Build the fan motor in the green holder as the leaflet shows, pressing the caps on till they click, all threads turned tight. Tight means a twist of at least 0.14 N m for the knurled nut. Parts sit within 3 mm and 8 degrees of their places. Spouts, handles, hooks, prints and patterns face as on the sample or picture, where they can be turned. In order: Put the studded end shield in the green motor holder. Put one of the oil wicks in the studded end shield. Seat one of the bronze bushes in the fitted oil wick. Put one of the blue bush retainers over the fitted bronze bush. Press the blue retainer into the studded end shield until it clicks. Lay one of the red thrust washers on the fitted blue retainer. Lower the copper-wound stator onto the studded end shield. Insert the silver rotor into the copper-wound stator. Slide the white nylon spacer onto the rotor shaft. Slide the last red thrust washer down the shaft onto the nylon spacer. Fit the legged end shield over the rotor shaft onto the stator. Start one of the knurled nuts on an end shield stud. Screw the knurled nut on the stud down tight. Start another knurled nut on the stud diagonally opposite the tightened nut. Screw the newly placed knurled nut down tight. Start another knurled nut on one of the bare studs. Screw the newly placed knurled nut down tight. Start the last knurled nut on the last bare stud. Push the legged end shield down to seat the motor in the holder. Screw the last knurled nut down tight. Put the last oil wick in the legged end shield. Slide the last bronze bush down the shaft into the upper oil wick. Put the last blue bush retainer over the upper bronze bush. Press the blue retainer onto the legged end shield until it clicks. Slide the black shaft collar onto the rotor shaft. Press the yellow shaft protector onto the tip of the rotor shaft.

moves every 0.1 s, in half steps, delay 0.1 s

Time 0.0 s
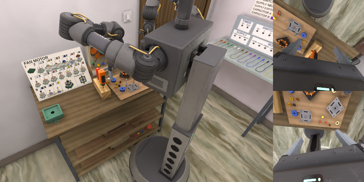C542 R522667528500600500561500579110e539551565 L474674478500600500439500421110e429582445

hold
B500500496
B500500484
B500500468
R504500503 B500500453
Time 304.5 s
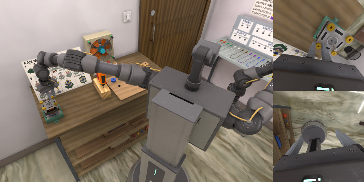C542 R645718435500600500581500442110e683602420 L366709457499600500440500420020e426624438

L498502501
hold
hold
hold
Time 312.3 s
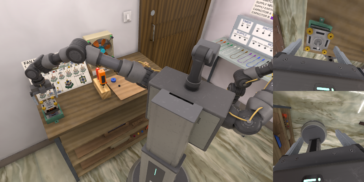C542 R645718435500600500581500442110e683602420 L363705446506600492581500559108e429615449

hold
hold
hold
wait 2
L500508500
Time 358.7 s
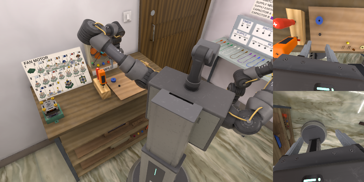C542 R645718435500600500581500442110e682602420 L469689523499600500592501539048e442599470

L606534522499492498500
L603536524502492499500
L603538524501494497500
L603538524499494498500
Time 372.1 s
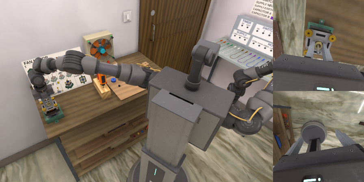C542 R645718435500600500581500442110e683602420 L363711445500600500583500556035e426623434

hold
L502494499
L502484499
L500468500
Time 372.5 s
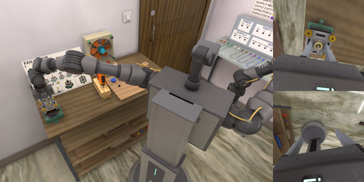C542 R645718435500600500581500442110e683602420 L363711445500600500583500556040e426623434

L500448500
L504436503
L507440510
L517452525
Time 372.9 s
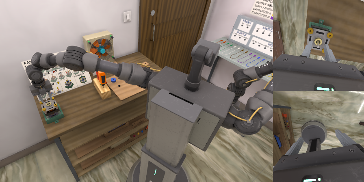C542 R645718435500600500581500442110e683602420 L363700446500600500583500556040e429615436

L528464549
L539470568
L551474582
L558478592500500500494
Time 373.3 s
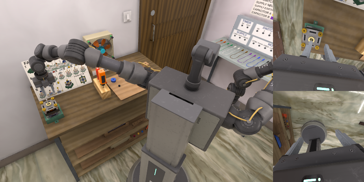C542 R645718435500600500581500442110e683602420 L370692457500600500583500556040e433607438

L561482595
L562484592
L563486589e507486519
L568486589
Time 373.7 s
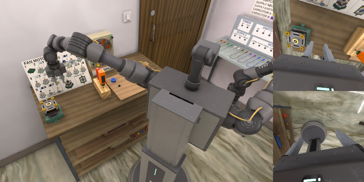C542 R645718435500600500581500442110e683602420 L381689474499600500583501556034e435603441

L569486587
L573488587
L576488583
L580488579
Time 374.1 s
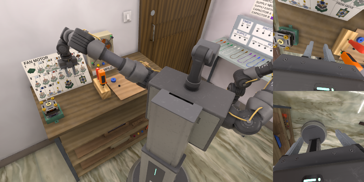C542 R645718435500600500581500442110e682602420 L395686492499600500583501556034e437600446

L585488575
L590490567
L596492560
L600494551
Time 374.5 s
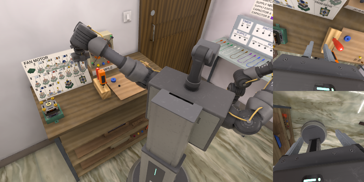C542 R645718435500600500581500442110e683602420 L413684507499600500583501556034e439598452

L605498543
L607504533501500497500
L608508526e495512522
L610512520
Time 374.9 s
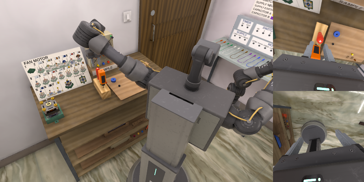C542 R645718435500600500581500442110e683602420 L434683517499600500583501556034e440597456

L612516515
L612522510
L613526508
L611528509499500498500
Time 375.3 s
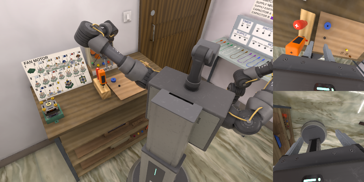C542 R645718435500600500581500442110e683602420 L457686520499600500583500556034e440599463

L608532508
L606536509
L606538509
L607540510
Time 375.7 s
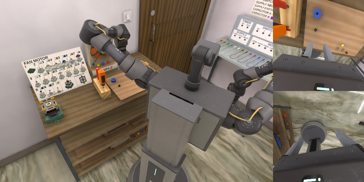C542 R645718435500600500581500442110e682602420 L479693522499600500583500556034e442603477

L604540514
L603542515e567508597
L604544517
L603544519
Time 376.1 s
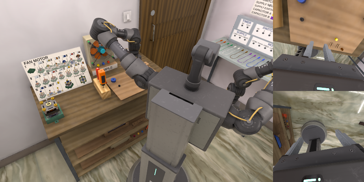C542 R645718435500600500581500442110e682602420 L501701524499600500583500556034e452606497

L602546522
L601548525
L599550526
L597550526
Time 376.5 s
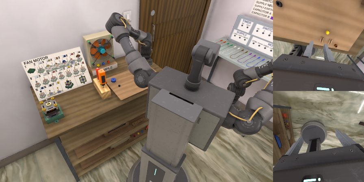C542 R645718435500600500581500442110e682602420 L525712529499600500583501556034e480605519

L589548528
L577544527
L560536524
L543528519
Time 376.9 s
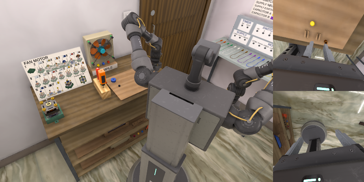C542 R645718435500600500581500442110e682602420 L541721533499600500583501556034e496608526

L526520512
L512512506
L504504503
L501500502
